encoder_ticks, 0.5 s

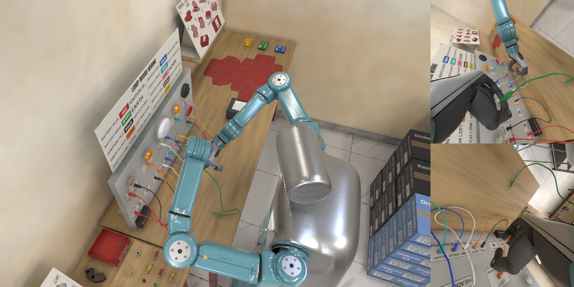R joints 117 60 -126 126 56 -30 -69, 504 -196 227, 92 7 -38, -32 69 -65, 13, tips 17 27 106, 17 67 108, 6 43 74. L joints 101 14 -59 98 79 -93 0, 452 -13 424, 29 20 -94, -27 96 12, 0, tips 18 -35 106, 19 -56 106, 7 -45 63. Torso joints 351. Base. Camera 157 573 1329, 20 -61 -77, -95 -32 0
3376,2733,611,3484,2683,1709,1261,13,17,27,106,17,67,108,6,43,74,3201,2203,1376,3161,2947,989,2051,0,18,-35,106,19,-56,106,7,-45,63,351,0,0,2048

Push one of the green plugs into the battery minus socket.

3195,2532,789,3543,2377,1561,1515,13,17,27,106,17,66,108,6,44,74,2973,2402,1421,3263,2944,1101,2144,0,19,-48,100,22,-43,97,7,-45,63,349,0,0,2048
